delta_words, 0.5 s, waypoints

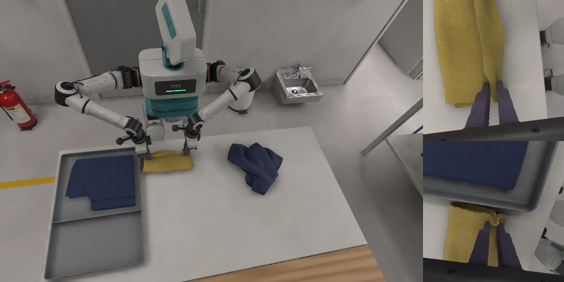R -197 1171 673, 16 99 3, -21 0 98, 13. L -11 1169 709, -15 99 -3, -20 0 98, 13. Base. Camera 1194, 9 83 56, 99 -11 0

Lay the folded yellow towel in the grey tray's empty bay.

R left 1 up 2 tipaway 0 close 7 L right 1 up 3 away 1 close 7
